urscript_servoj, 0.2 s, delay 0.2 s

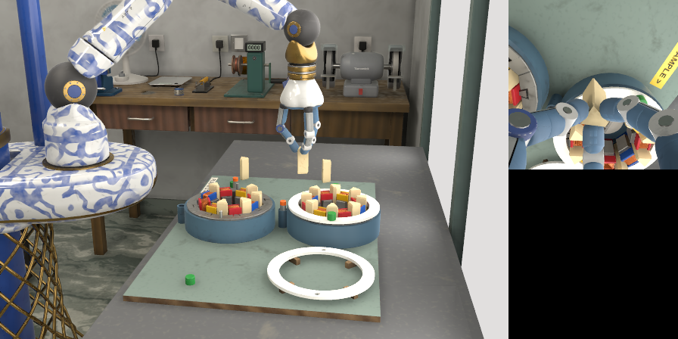R joints -21 42 -49 88 34 65 -19, 565 -91 164, 1 0 -100, 96 -27 1, 11, tips 0 -13 146, 12 8 146, -11 7 146. Torso joints 524. Base. Camera 421 -1359 528, 3 95 -31, 100 -4 -1
servoj([-0.3742, 0.7279, -0.8503, 1.5302, 0.5915, 1.1408, -0.3231])
rq_move(236)
set_thumb([0.000, -0.013, 0.146])
set_index([0.012, 0.008, 0.146])
set_middle([-0.011, 0.007, 0.146])
set_torso([0.524])
set_base([0.000, 0.000, 0.0000])

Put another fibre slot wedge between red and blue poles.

servoj([-0.4756, 0.4582, -0.9462, 1.9499, 0.4484, 0.9584, -0.4636])
rq_move(255)
set_thumb([0.000, -0.003, 0.141])
set_index([-0.001, -0.002, 0.138])
set_middle([0.001, -0.001, 0.139])
set_base([0.000, 0.000, 0.0001])
